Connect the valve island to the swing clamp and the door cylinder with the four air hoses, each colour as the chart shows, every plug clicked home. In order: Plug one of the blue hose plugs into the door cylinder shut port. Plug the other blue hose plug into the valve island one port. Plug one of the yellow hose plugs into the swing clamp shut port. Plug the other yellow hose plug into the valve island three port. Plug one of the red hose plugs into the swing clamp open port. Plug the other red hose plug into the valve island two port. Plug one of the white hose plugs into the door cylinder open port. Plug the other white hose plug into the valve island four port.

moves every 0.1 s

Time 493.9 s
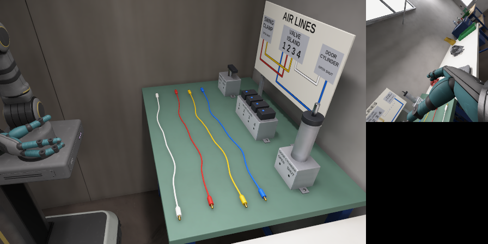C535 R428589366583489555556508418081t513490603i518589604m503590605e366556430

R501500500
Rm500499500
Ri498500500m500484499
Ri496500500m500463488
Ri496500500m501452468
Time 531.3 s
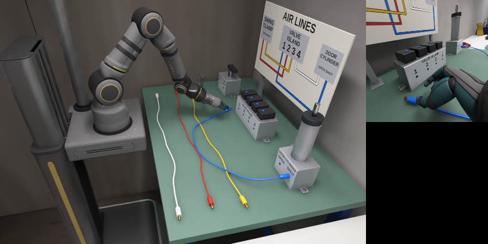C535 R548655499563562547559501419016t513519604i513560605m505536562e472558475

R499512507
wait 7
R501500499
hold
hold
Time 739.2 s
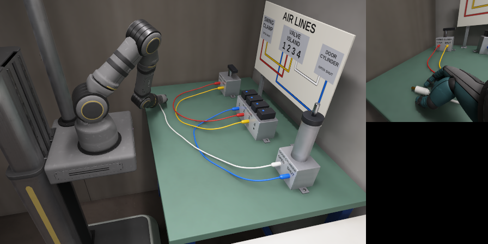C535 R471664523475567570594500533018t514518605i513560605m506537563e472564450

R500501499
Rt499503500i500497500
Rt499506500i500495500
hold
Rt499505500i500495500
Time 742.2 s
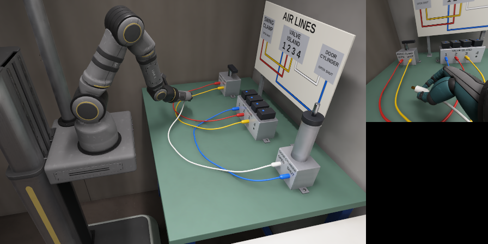C535 R506649504504565576599505491004t515528605i513550606m506538553e461551435

R536497463500522502500t500512496i502489496
R533498465500522503500t500514495i502487495
R530499466501523503500t501516494i503485494
R527500467501523502500t501517494i503483493
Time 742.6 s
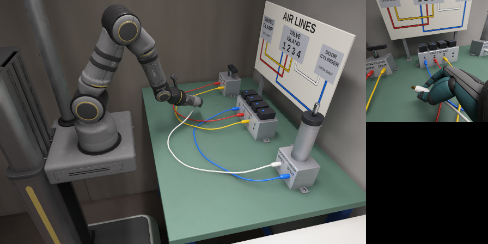C535 R518648491522565573593508465003t515528604i514550606m506538553e460549434

R524501467501522502500t501518493i503482492
R522501467500522502500t501519493i503481492
R520501467500522503500
R519501467500523503500t501517493i503483493
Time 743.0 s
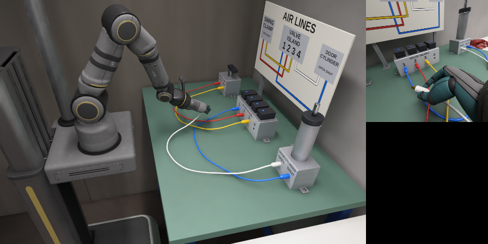C535 R526648479539565565580511441003t514528604i513550605m506538553e459549434

R519502468500522503500t501519492i503481492
R520503469500522502500
R523503471501522502500t501519493
R526504473501523502500t503513496i494486494
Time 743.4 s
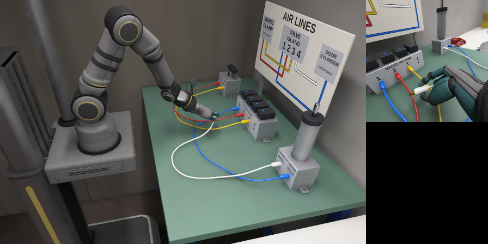C535 R534649468553566553561514422000t509532603i525546605m506538553e461550435

R529504474501523503500t507507499i490492497e516511500
R532506475500522503500t510507498i492491496
R535506477500521503500t509508498i497491497
R537507478500520502500i500491497
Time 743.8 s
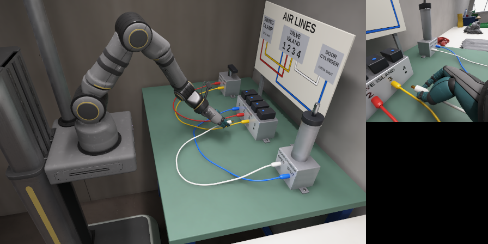C535 R546651459563568538537516409004t516528605i514550606m506538553e467555435

R537508483501518502500t502511497
R534508486501515502500t500510497i501492497
R528508492500510501500
R521506496i501491497
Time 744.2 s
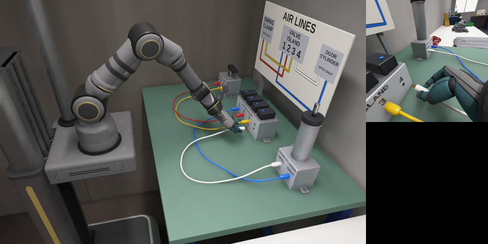C535 R558655455567569527521517404003t517528605i513551606m506538553e475562436

R513504499t499509497
hold
hold
R500500499
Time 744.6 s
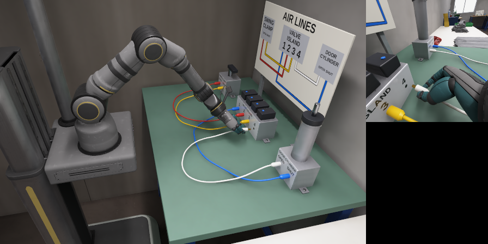C535 R560655455567569526520517404003t516528605i513551606m506538553e477564437

hold
hold
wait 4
R502500501500495501500t499511497i502488496
R505501502500491502500
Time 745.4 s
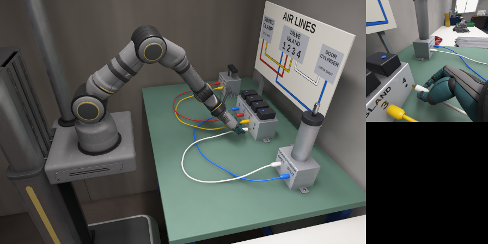C535 R561655455566569528523517404003t515528605i513551606m506538553e477564436

R508501502500492502500
R509500501t499511496
R508500501
R507500501
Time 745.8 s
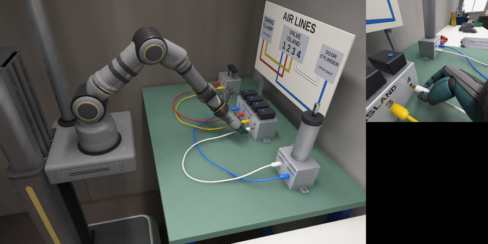C535 R563656456563570532528517406003t514528604i513551606m506538553e478565435

R506499501
R506499501
R506499500
R506499500
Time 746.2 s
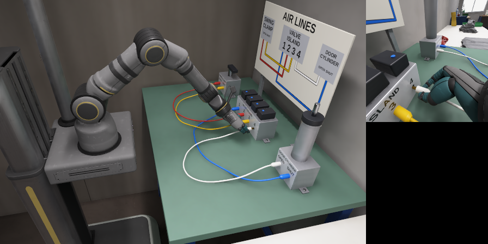C535 R565656456563570532528517406003t512529604i513551606m506538553e478566436

R507499501t502513496i502485495
R507499502t504516495i503483494
R505500502t505518494i504480492
Rt505520492i504479490
